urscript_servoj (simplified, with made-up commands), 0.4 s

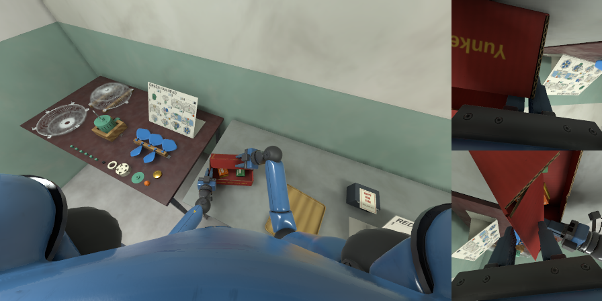R joints -8 1 110 32 -89 -81, 481 -39 186, 25 57 -78, -95 0 -30, 38. L joints -28 -20 91 -87 -26 96, 465 123 79, 95 0 -31, 0 100 0, 13. Torso joints 755. Base. Camera 96 4 889, 54 4 -84, 7 -100 0
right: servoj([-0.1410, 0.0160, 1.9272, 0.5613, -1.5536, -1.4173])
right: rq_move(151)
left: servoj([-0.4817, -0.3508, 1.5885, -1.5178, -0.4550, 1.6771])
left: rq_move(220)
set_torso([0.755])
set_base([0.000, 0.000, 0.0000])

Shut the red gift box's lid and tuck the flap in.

right: servoj([-0.1395, 0.0241, 1.9174, 0.5593, -1.5493, -1.4218])
right: rq_move(157)
left: servoj([-0.4770, -0.3528, 1.5865, -1.5359, -0.4481, 1.6904])
left: rq_move(255)
set_base([0.000, 0.000, -0.0002])
